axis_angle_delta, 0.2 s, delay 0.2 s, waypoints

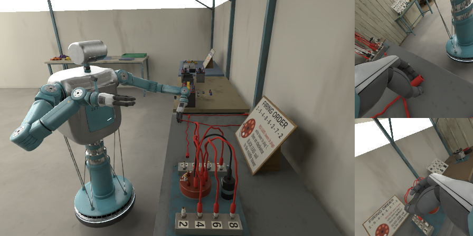R 573 -136 393, 52 84 -16, 85 -52 7, 29, tips 15 25 124, 21 69 125, 4 69 125. L 416 495 7, 0 0 -100, -28 96 0, 31, tips 15 -24 124, 21 -70 125, 4 -71 125. Base. Camera 1242 -761 699, -51 75 -41, 83 55 -2

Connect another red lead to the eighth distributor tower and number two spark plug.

right position: 0.0 0.0 0.0; thumb: 0.0 0.0 0.0; index: 0.0 0.1 0.1; middle: 0.0 0.1 0.0
left position: 0.0 0.0 -0.1; rotation: 0.98 0.21 0.01 0.1; gripper: 2.0; thumb: 0.0 -0.6 0.1; index: 0.0 0.7 0.0; middle: 0.0 0.8 0.0
base: 0.0 0.0 0.0
